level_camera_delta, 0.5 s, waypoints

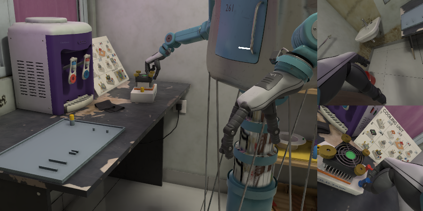R -27 363 1622, 0 100 0, -95 0 33, 5, tips 17 32 124, 16 59 125, 7 45 63. L 177 242 531, 0 100 0, 90 0 43, 96, tips 15 12 123, 21 -106 124, 4 -106 125. Base. Camera 1163, 1 31 95, 100 -2 0

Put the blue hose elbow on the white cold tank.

R500507500500499500495t501512496i502487495m500500500 L500500500 B501500500
